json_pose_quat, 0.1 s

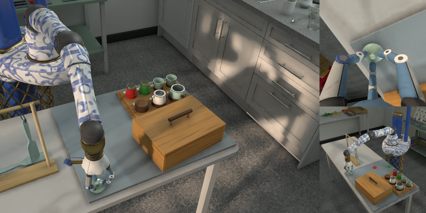R 562 -368 41, 0 0 -100, 0 100 0, 29, tips 0 -22 147, 19 11 147, -19 11 147. Base. Camera 997 -916 979, -28 71 -64, 91 42 6
{"arm": {"position": [0.562, -0.368, 0.041], "rotation": [0.001, 0.001, 1.000, 0.000], "gripper": 0.029, "thumb": [0.000, -0.022, 0.147], "index": [0.019, 0.011, 0.147], "middle": [-0.019, 0.011, 0.147]}, "base": [0.000, 0.000, 0.000]}

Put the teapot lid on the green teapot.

{"arm": {"position": [0.562, -0.369, 0.040], "index": [0.020, 0.011, 0.147], "middle": [-0.020, 0.011, 0.147]}}
